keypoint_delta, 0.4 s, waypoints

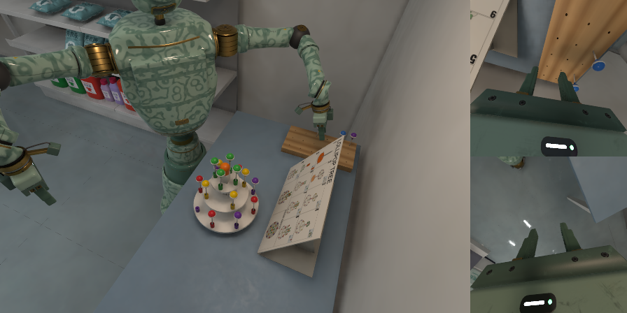R -503 588 387, 2 100 1, 69 -1 -72, 45. L 374 740 795, 28 95 -14, 33 4 94, 41. Base. Camera 892, 1 74 67, 100 -1 0

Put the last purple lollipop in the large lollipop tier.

R500500500 L651507548487502518509503512
